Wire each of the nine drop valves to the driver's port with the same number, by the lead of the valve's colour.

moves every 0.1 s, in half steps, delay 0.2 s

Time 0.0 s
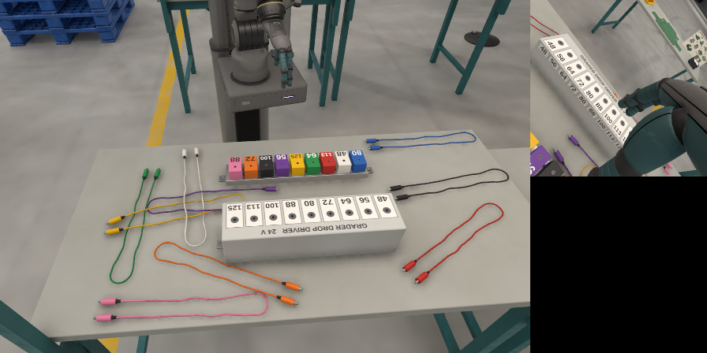C546 R508605436500600500523500403081t513490603i518589604m503590605e484560537

hold
Rm500499500
Ri498500500m500484499
Ri496500500m500463488
Ri496500500m501453468
Ri497500500m502464463
Rm501483472
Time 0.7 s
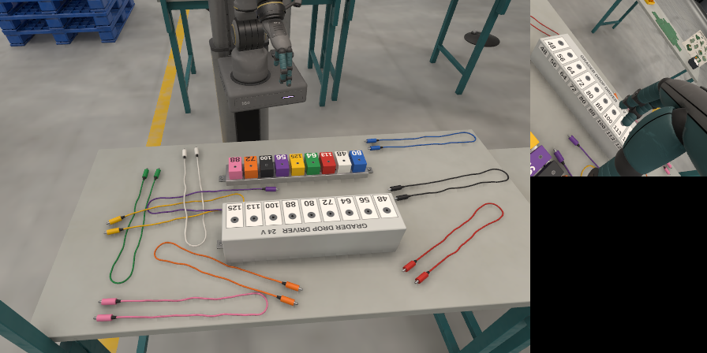C546 R508605436500600500524500403069t513490603i515589604m504553593e484560537

R500500498
Rm500498494
Rm500500496
R498494500
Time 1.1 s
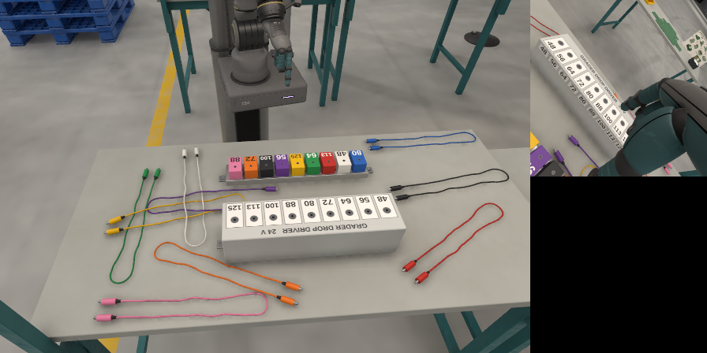C546 R509605436500600500523500403061t513489603i513589604m505536565e484560537

R498480500e500482500
R498462500e500464500
R498446498e500448500
R500444498e500442500
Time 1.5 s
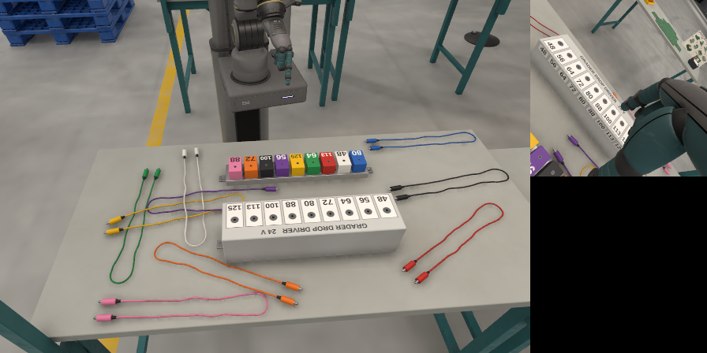C546 R508602436500600500524500403061t513489603i513589604m505537563e484559538

R500454498e500448500
R500472498
hold
hold
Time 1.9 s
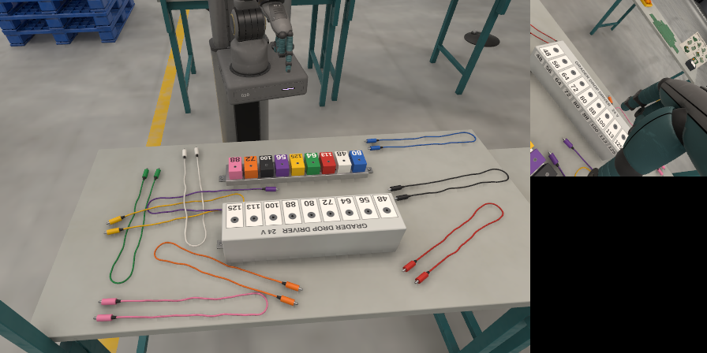C546 R509595436500600500524500403061t513489603i513589604m505537563e484552537

hold
R498500498
R493520487500500494500t500506501i500495501
R486544473503502488500t500511501i500489501
R479576456503502482500t500512501i500488501
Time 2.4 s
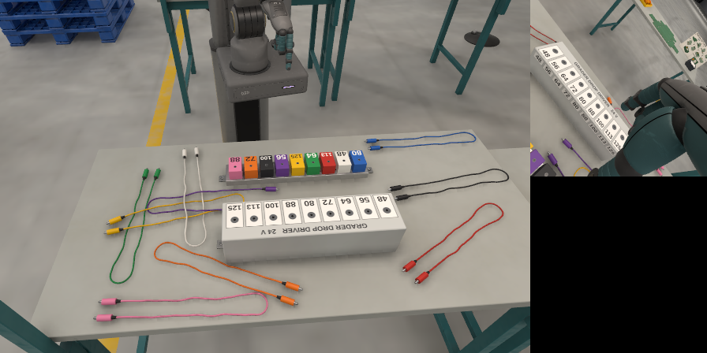C546 R508595436500600500524500403059t513491604i513588604m505537563e484550537

R472600442504502476500t500513500i500487500
R471616434504502474500t500512500i500487500
R467622432504504472500t500512500i500488500
R467626430504504470500t500513500i500488500
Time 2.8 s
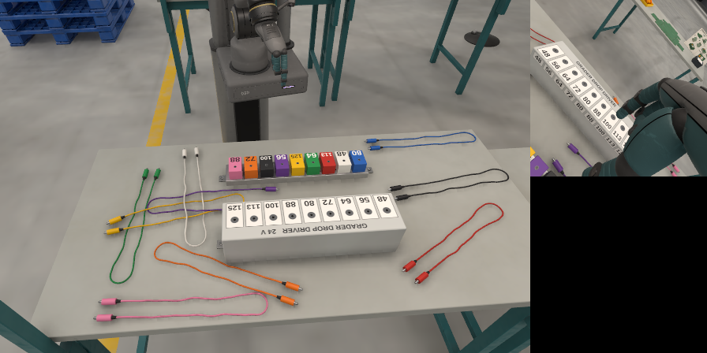C546 R506606430509600502523499403038t513504605i513573605m505537563e485550532

R465626429502504470500t500511500i500495500
R465624429502504470500i500495500
R465624431502504470500t500502500i500496500
R467624432502504470500t500502499i500495499
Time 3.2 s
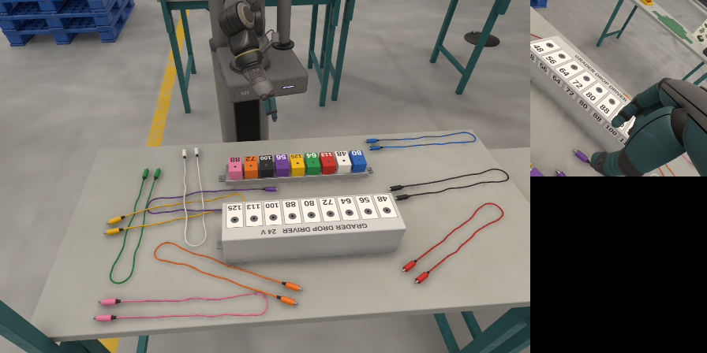C546 R502625419525597504521499402019t513518605i513562605m505537562e486554518

R467626432502504470500t501516495i502483495m501500498
R469626432502504470500t500504499i500496499m501500500
R469626432502504470500t501513497i501489497m500500498
R470626436502502470500t499492502i498509502m500500501
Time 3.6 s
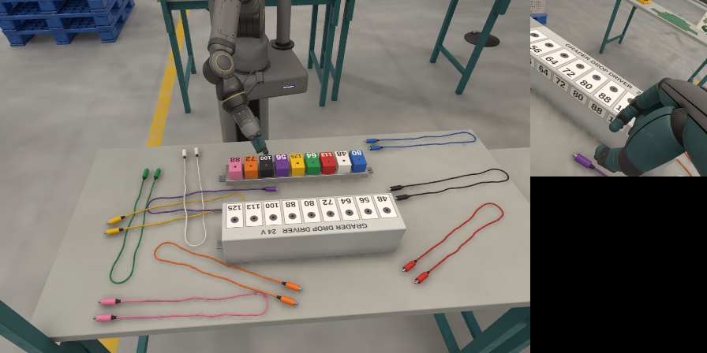C546 R496647407541591505519497402002t513528602i514549603m505537561e479566497

R474626444500502470500
R481612459500502478500
R490592475499502484500t500496501
R497558488i500501501
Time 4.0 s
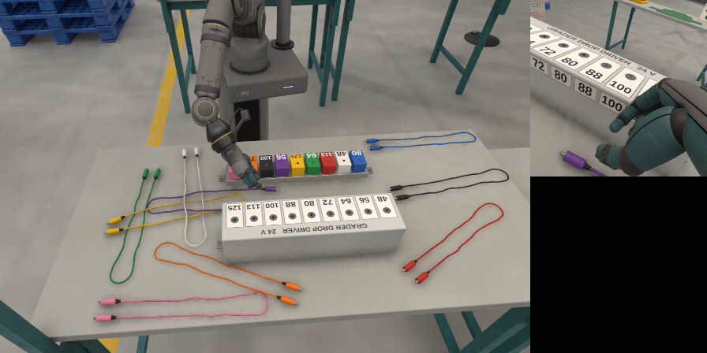C546 R493664399553585506518496402011t513523604i513556604m505537562e473579486

R498532496
hold
hold
hold
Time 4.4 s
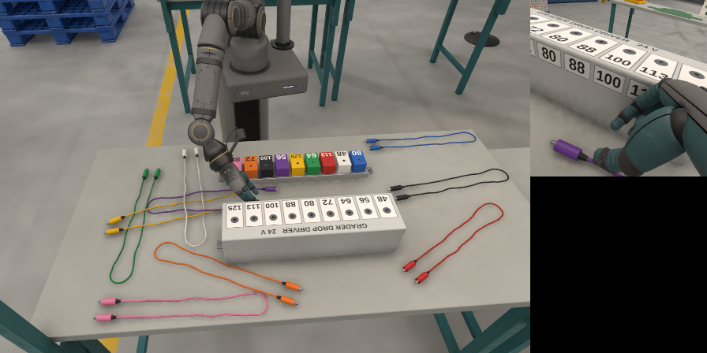C546 R492673397557582505517495402014t513521604i513558605m505537562e469590481

hold
R514512503t500502500i500498500
R528524506t501506499i501493499m500500499
R539536509t500502500i500497500m499500500
R541540509502500500500t500504499i500496499
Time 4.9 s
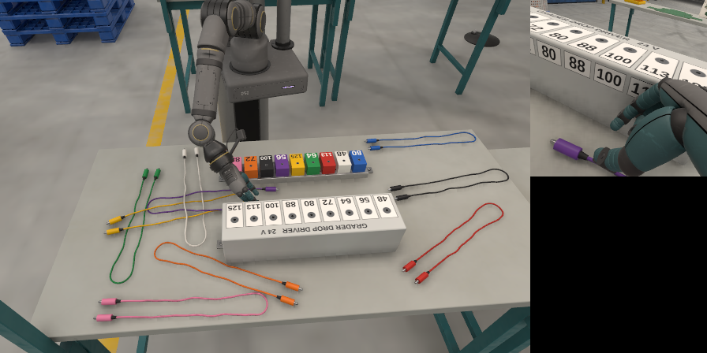C546 R493675397557582505517495402011t513523604i513556605m505537562e469591481

R541542511t500509497i501491497m500500498
R537544509t500501500i500498500m501500500
R528538508t500505499i500494499m500500499
R516530503t500495502i499506502m500500502
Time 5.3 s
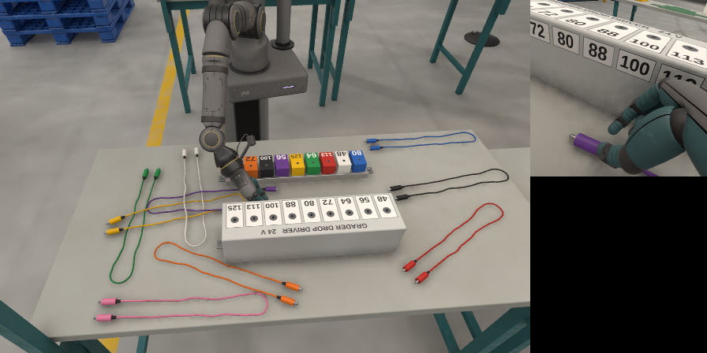C546 R500681398557582506517495402001t513529603i514549604m505537561e470594479

R506520502m500500501
R502514500t499496501i499505501
Rt498496501
Rt497502501i500495500
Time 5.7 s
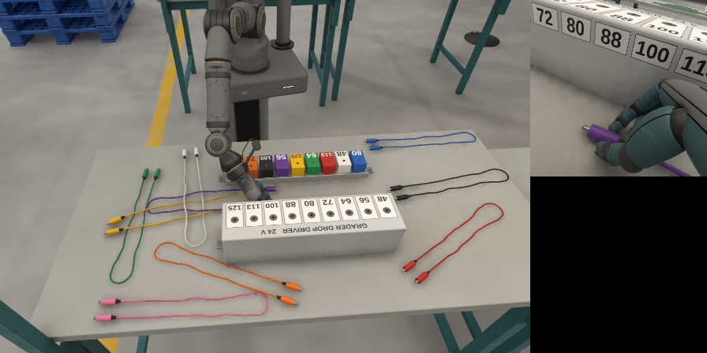C546 R502684399558582506517495402006t515527604i513553605m505537562e470596479

Rt498503501
R502512500i501494500
Rt498501499i501497499
Rt498507498i502491497m500500499
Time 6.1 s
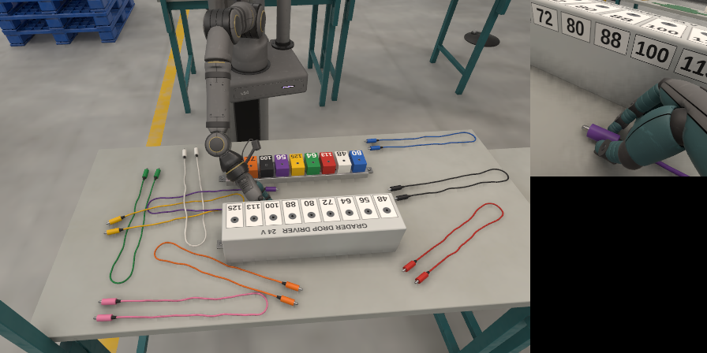C546 R501684399558582506517495402004t515528605i513551606m505537562e470596479

Rt498513495i502485494m500500497
Rt499517494i503482493
Rm500500497
Rt498516494i502483493m500500497
Ri499482492
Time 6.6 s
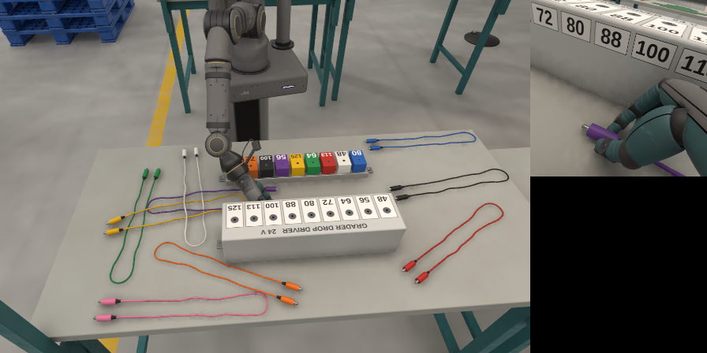C546 R501684399558582506517495402002t517529604i516550606m505537560e470596479

hold
Rt499516494m500500497
R498508502
R498502502
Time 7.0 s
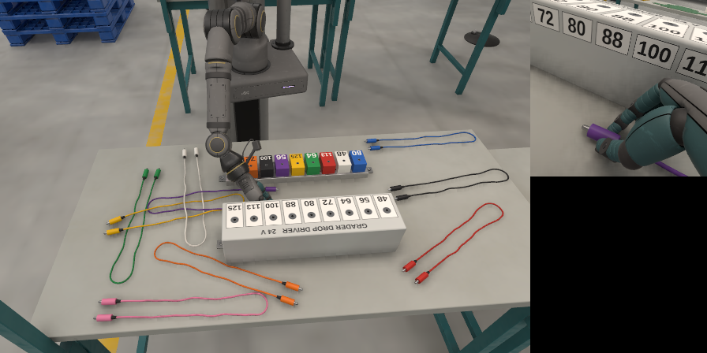C546 R502684399558581506517495402002t515529604i513549605m506537557e471596479

R500492502i503483493m500500498
R500478502
R500460500
R498446500t499511496i502488496m500501499
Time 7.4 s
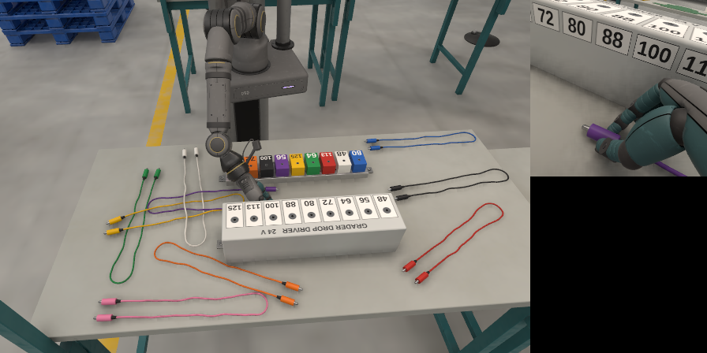C546 R502684399558582506517495402002t515529604i513549605m506537554e471595479

R498450500t499507498i501493498
R498466500
R500482500500498500500
hold
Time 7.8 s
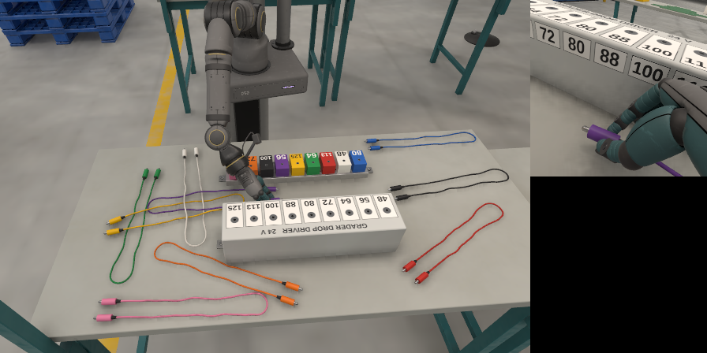C546 R502678399557582506517495402003t514529604i513550605m506538553e471591480

hold
hold
hold
R502474500500498502500t501511496i502489496
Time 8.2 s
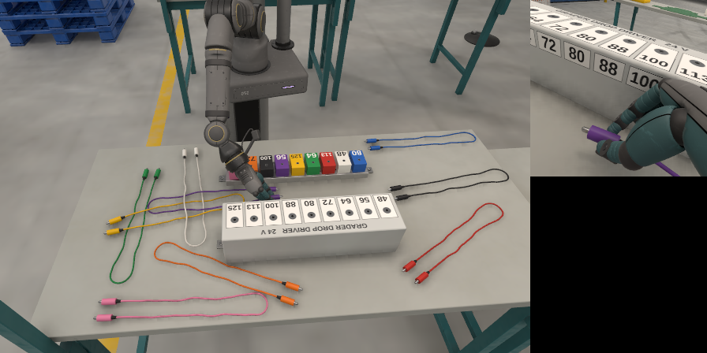C546 R502676399557582506517495402003t514528604i513550606m506538553e471590481

R504448498497496508500t501512496i502488496
R508424497497488518500
R512416495494480530500i502488496
R516414495491474537500
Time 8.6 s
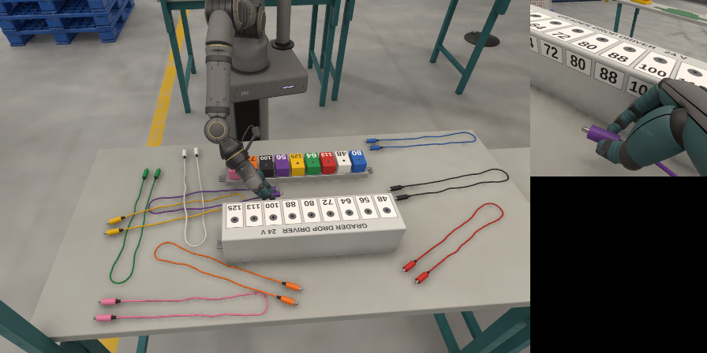C546 R502671399556583506519495402003t514529604i513550605m506538553e472588482

R523414494489472541500
R527414492487472541500
R531416490485472541500
R535418488483472539500
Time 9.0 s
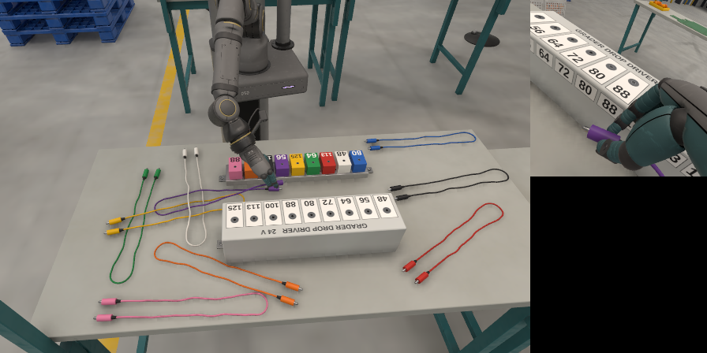C546 R504659398538592509532496405003t514529604i513550605m506538553e479580485

R539422487481470539500
R547426485481470539500t502512496
R553432484479470539500
R562440480477472539500
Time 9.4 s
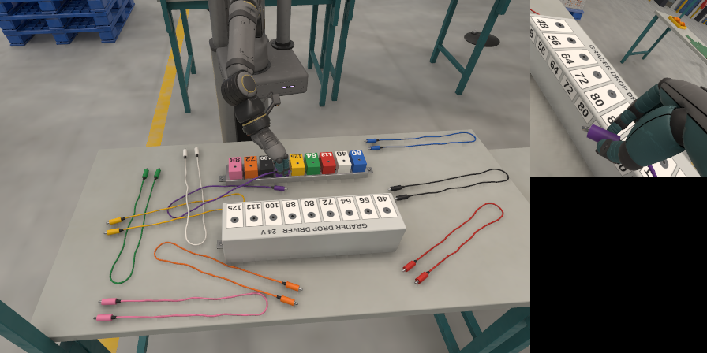C546 R510645396514599504549496413003t515529604i513550605m506538553e488574489

R568450479475472536500
R574462477473470536500
R576472475472470534500
R580480473472470532500
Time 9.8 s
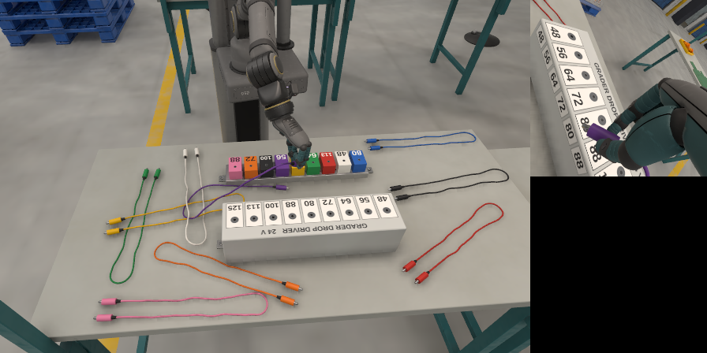C546 R518638393496600494561497421003t515529604i513550605m506538553e494573490

R580488473470470532500
R582496474468470530500
R580500473466470530500
R580504473466470528500
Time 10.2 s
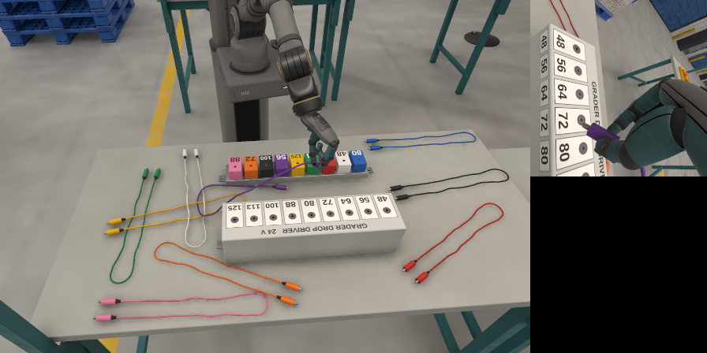C546 R529635388481595477573498432003t516528604i513550605m506538553e501576490

R578506473464470526500
R578510473464470524500
R578516475462470523500
R576524475460470521500
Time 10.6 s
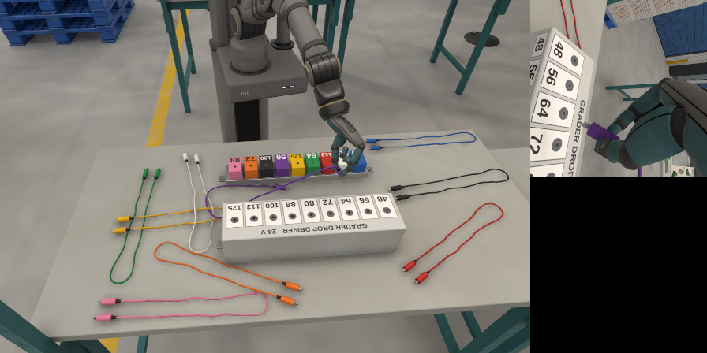C546 R543635383472585454585499447003t516528604i513549605m506538553e509581489

R572532477461468519500
R562546480459468517500
R551558484461470515500
R535566488469476512500
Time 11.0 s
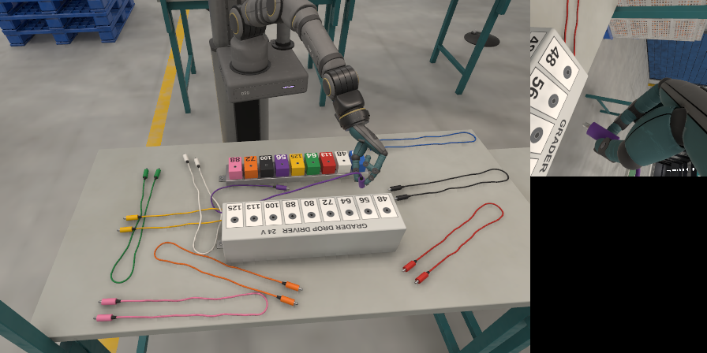C546 R553638379472572436591499460003t516528604i513549605m506538553e512586488

R523562494477484508500
R510546497t498513496
hold
hold
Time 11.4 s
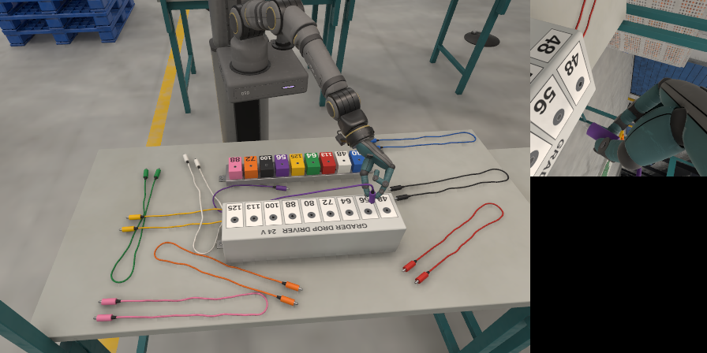C546 R559648376477558422596500472003t517529604i513549605m506538553e512592485

hold
hold
hold
hold
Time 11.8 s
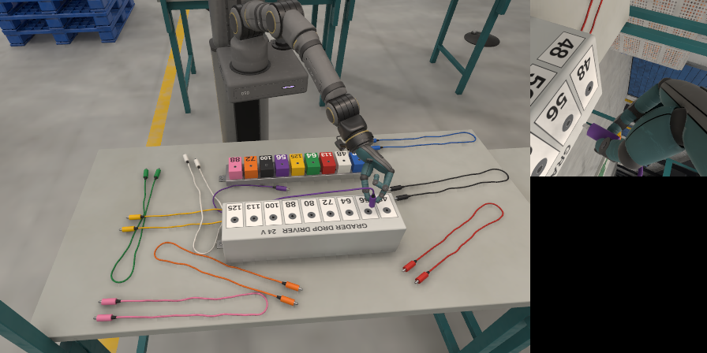C546 R560650376477557421596500472003t516529604i513550605m506538553e512593484

hold
R496498500
hold
hold
hold
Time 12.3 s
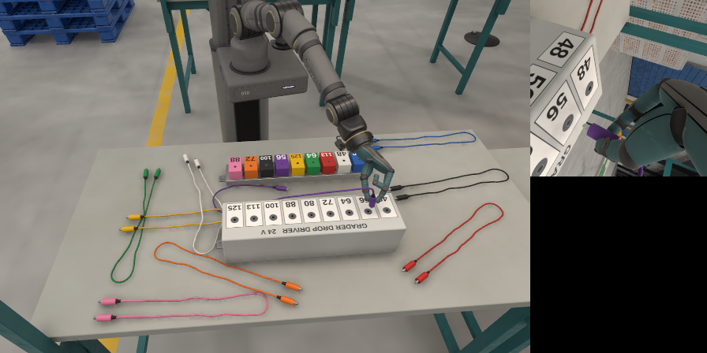C546 R559650376477557421596500472003t516529604i513550605m506538553e512593484

hold
R496504502
R494512502502500502500
R494518502
R496522500
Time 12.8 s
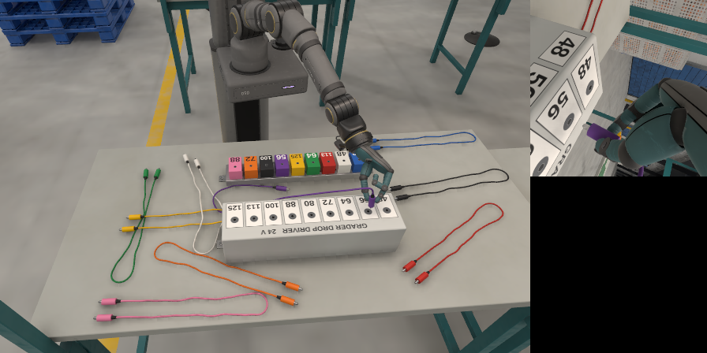C546 R559650376477557421596500472003t516529604i513550605m506538553e511593484

R498518500
R498512500
hold
hold
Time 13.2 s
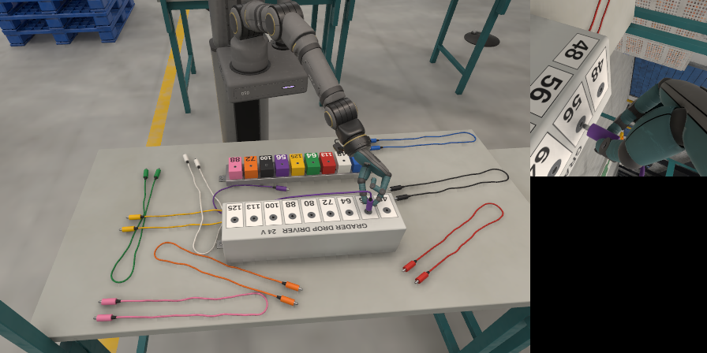C546 R559653376477558422596501472003t516529604i513550606m506538553e511595484

hold
R500504500
R502508500
R502510500
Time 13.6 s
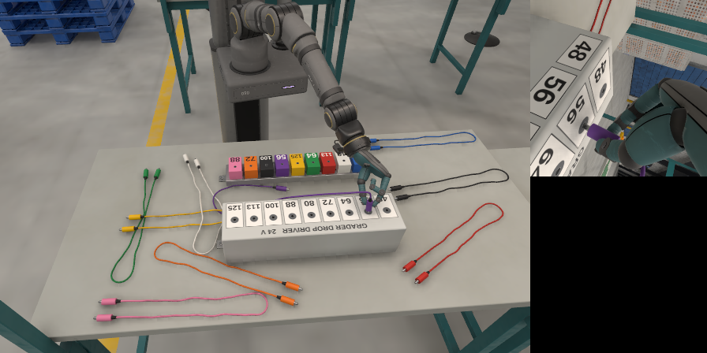C546 R559654376477558422596501472003t516529604i513550606m506538553e511595484

R504510500
R502512500t501515494i503485494
R500512500t501517493i503482493
Rt502520492i503480491
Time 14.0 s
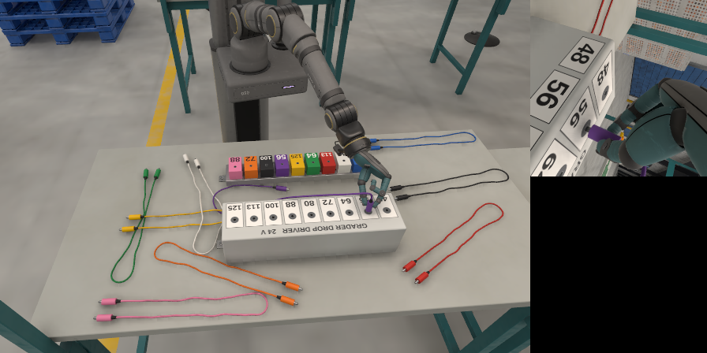C546 R559655376477557422596501472003t514529604i513550606m506538553e512595484

Rt503522491i504478490
R498508498t504524489i505475488
Rt504525488i503474486
Rt505525488i504474487
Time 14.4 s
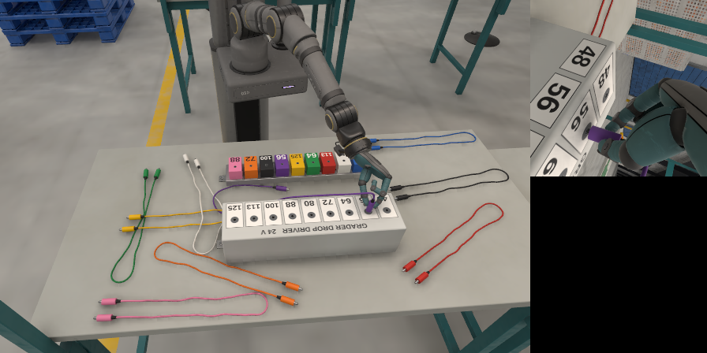C546 R560655377477557421596501472002t513530604i515550606m506538553e512596484

hold
Rt506528486i506472485
R496510498t506530484i506470483
R496512498i507470483
R496514498
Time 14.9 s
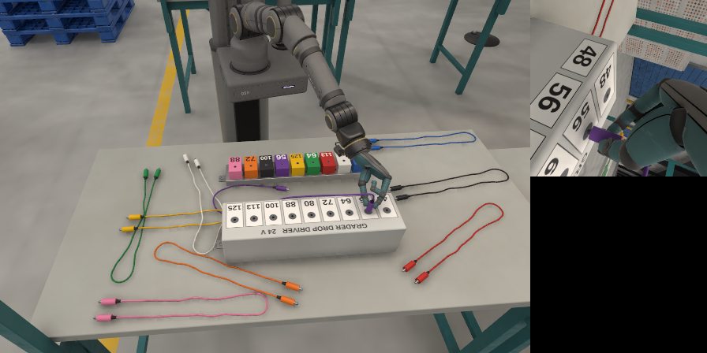C546 R559655376477557421596501472001t513530604i513549605m506538553e512596484

R496518498
R496520498
R496520498t507530484
R496518500
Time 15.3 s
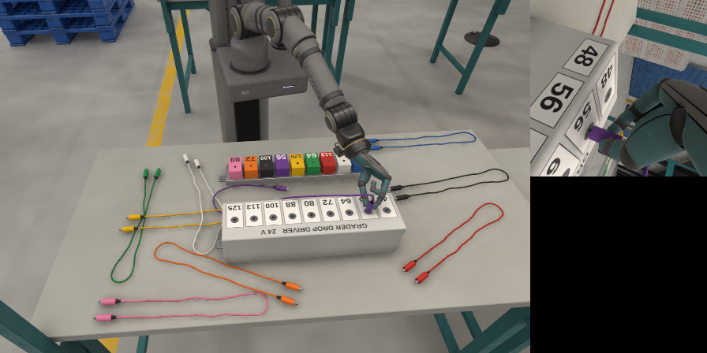C546 R559656376477557421596501472001t513530604i513549605m506538553e512597483

R496520498
hold
R496520498
hold
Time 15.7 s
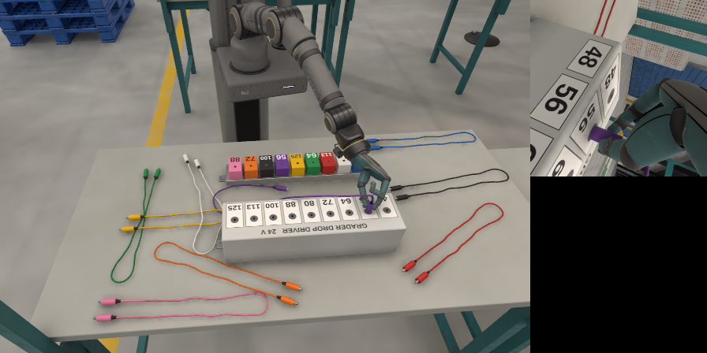C546 R559657376477557421596500472001t513530604i513549605m506538553e512597483

hold
hold
R498512498t504516494i503484494
R498504498t500501500i500499500
R498502498t500499500i500501500
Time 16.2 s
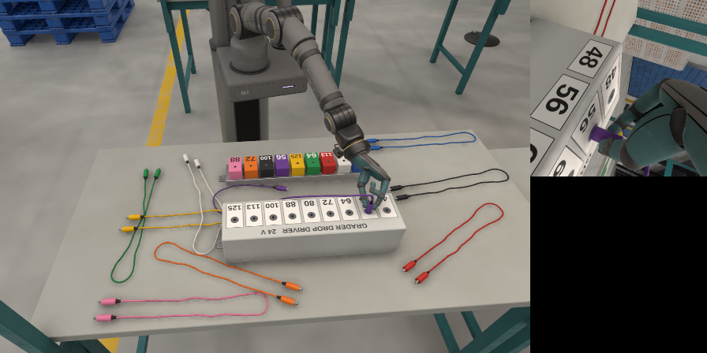C546 R559657377477557421596500472001t513530604i513550605m506538553e512597483

R498500498t501499500i500501500
R499490508t501498499i500501499
R505478520t501498500i500502500
R510454535t500494500i500505500m500499503
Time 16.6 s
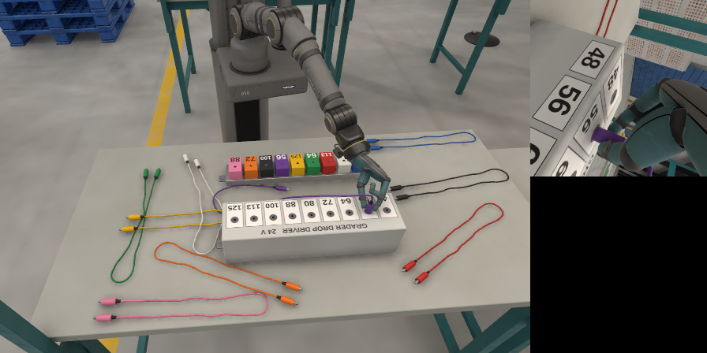C546 R559657377477558422596501472005t513527604i513552606m506538553e512597483

R511430545t500496501i500504500m500498504
R507410539t500495501i500504500m500499506
R506402528500500500500t500497500m500500505
R501410514m500500505
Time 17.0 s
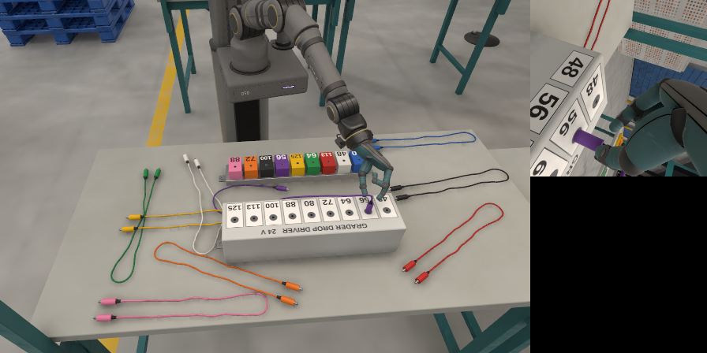C546 R561649382477557421596501472011t513523605i513556605m506536557e513587488

R500426506
R498452502
hold
R498488500
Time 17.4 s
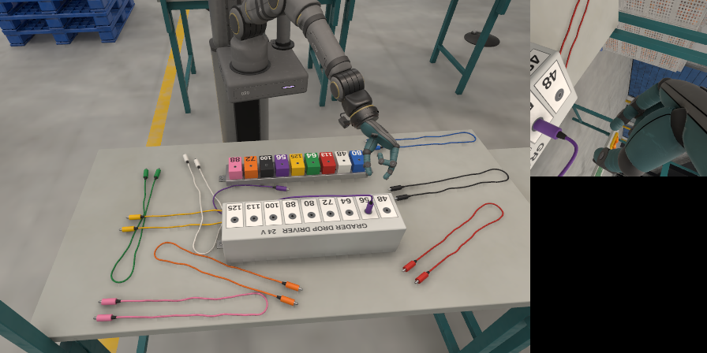C546 R561636384477557422596501472014t513521604i513558606m506536561e513580492

hold
Rm500501501
hold
B501500499
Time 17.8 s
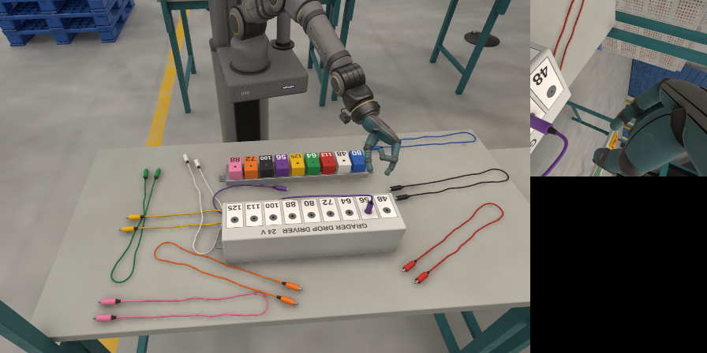C546 R561635384477557422596501472014t513521604i513558606m506536562e513580493

B508498494
B522494485
B538489474
B549485465
B555483461
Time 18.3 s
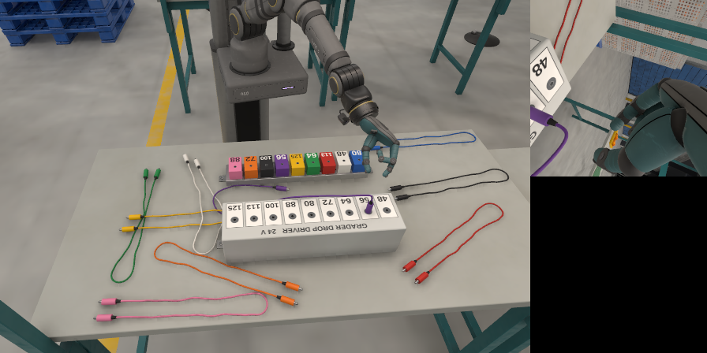C546 R557634377474557422595501470014t513521604i513558606m506537563e511580483

B554483462
B548485466
B536489474
B521494485
